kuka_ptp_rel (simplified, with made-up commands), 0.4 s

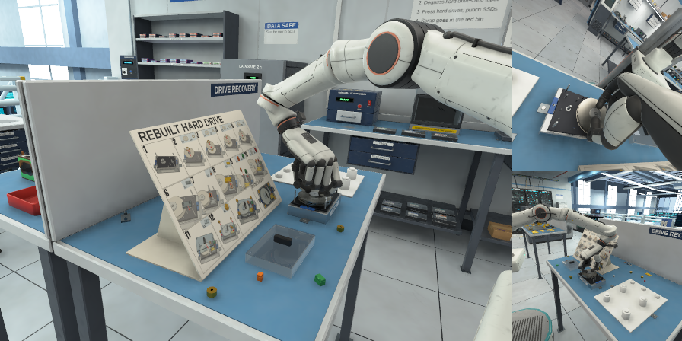R joints 18 65 46 -64 135 110, 615 -259 42, -4 -1 -100, -100 -2 4, 11, tips 23 44 155, 25 89 157, 9 63 92, -14 60 82, -31 58 75. Torso joints 590. Base. Camera 182 433 369, 66 -69 -31, -71 -70 4

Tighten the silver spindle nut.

PTP_REL {A1 0.50, A2 0.67, A3 -1.26, A4 0.03, A5 1.80, A6 0.04}
GRIP(0.0)
SET_thumb({thumb_x -0.1, thumb_y 2.4, thumb_z -1.8})
SET_index({index_x -0.1, index_y -3.0, index_z -1.8})
SET_middle({middle_x 0.0, middle_y 0.0, middle_z -1.1})
SET_ring({ring_x -0.9, ring_y 1.0, ring_z -0.6})
